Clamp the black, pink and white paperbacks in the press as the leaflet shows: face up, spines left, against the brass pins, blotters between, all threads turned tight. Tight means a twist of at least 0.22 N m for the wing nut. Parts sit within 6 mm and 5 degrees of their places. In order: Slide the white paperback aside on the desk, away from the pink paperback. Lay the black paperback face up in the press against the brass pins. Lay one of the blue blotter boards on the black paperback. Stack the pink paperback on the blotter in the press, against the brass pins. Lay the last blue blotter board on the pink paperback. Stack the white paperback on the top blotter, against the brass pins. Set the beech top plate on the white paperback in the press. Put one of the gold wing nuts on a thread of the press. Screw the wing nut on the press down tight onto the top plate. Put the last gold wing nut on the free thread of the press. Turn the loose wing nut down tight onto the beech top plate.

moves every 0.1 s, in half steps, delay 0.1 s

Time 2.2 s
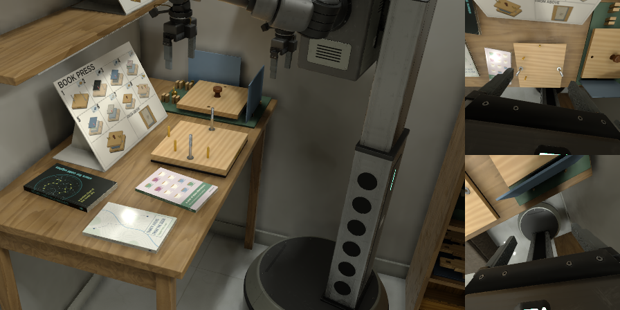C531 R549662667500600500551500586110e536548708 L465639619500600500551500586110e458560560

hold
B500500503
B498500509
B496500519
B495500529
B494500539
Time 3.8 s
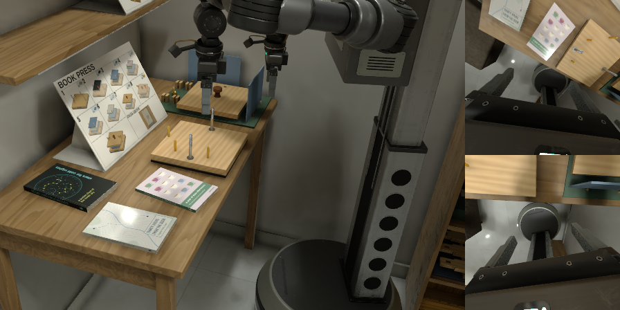C531 R538662627500600500497500600110e505548655 L492639541500600500497500600110e518560488

B486499579
B487499575
B487499572
B489499564
B490499558
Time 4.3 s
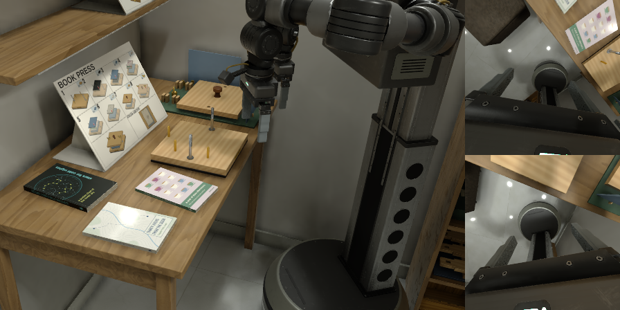C531 R541662606500600500470500595110e501548624 L521639511500600500470500595110e560560467

L498500503 B491499553
B492499544
B494500536
L497500503 B495500527
B497500517
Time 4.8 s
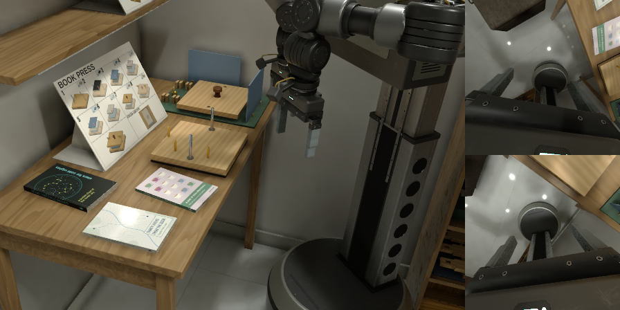C531 R545662595500600500455500589110e503548606 L540639498500600500455500589110e586560461

R497500503 B499500508
L496500502 B503500498
B510500486
B518499472
R494502500 L493502502 B525499461
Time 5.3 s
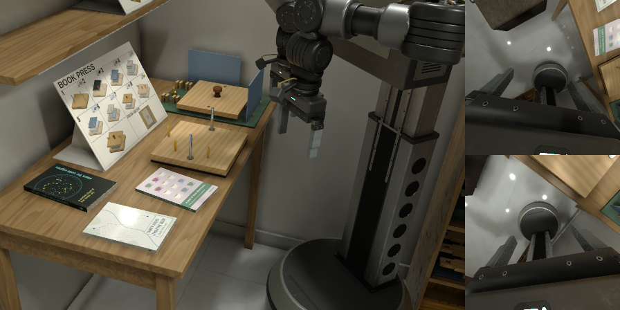C531 R542662596499600500458500591110e500548609 L534639499499600500458500591110e578560461

B532498452
B538498443
R498500503 L496500502 B543497437
B546497431
B549497426
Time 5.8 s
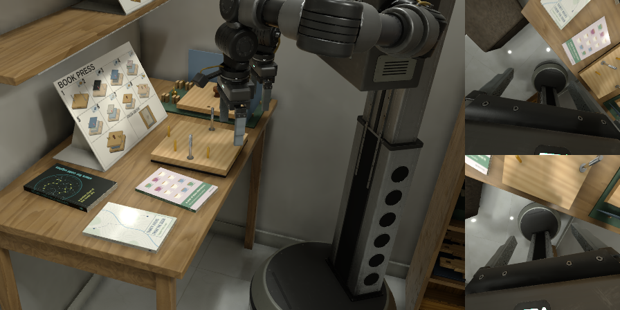C531 R522662607500600500479500598110e484548629 L492639515500600500479500598110e527560467

L498500504 B550496424
B549496424
B547496429
B545497434
B541497439
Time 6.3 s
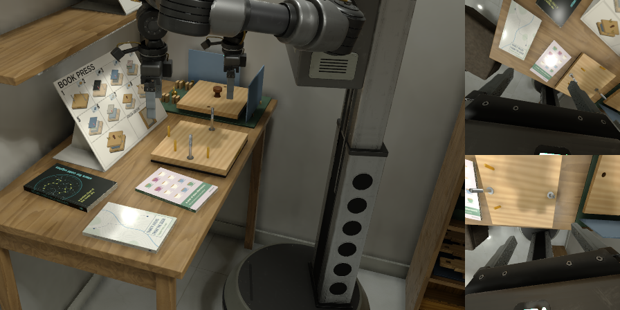C531 R501662627500600500507500600110e471548658 L447639547500600500507500600110e467560491

B535498447
L502498498 B529498457
B522499467
B514499479
R504498496 L506498494 B506499490
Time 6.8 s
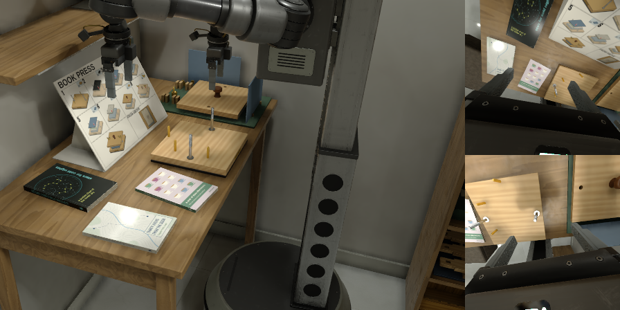C531 R492663640500600500522500598110e468548674 L426639568501600500522500598110e439560510

R504498494 B495499492
B482500485
B469500472
B458501461
L510494506 B449502454
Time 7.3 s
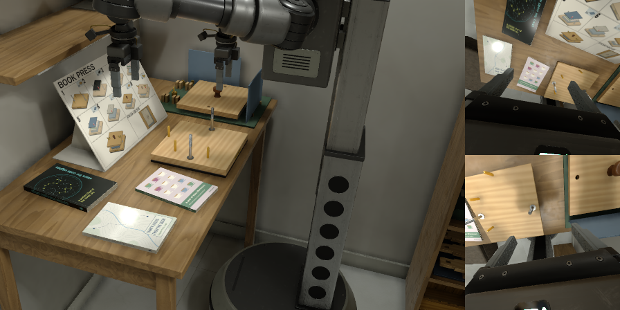C531 R506663640500600500528500596110e484548677 L436640572501600500528500596110e446560514

R508498504 B442503451
B437503449
B437503449
B439503451
L498500500 B443503455
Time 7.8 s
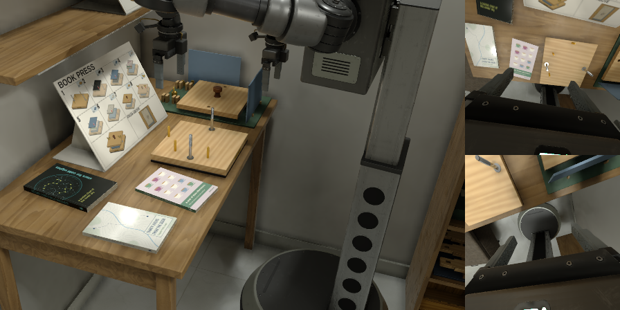C531 R547662639500600500544500590110e530548679 L466639585500600500544500590110e464560526

B451503462
B462502470
L494502500 B474502481
R492502500 B487501492
L491504498
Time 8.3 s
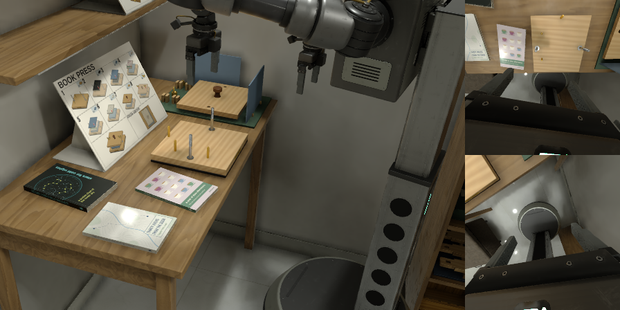C531 R569662635499600500553500585110e556548677 L484638589500600500553500585110e475560531

R492502500
hold
hold
hold
L494508495503498497460e501498487 B500500500
